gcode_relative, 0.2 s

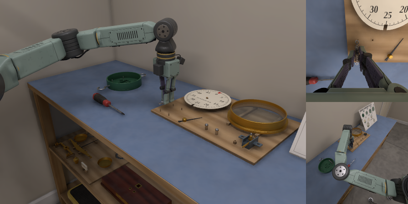R 780 -120 54, 1 0 -100, 2 -100 0, 12. Base. Camera 201 -767 444, 56 71 -42, 77 -63 -3

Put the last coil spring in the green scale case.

G91 G1 X4.2 Y30.5 Z30.7 A0.6 B-5.5 C0.4 S6.6
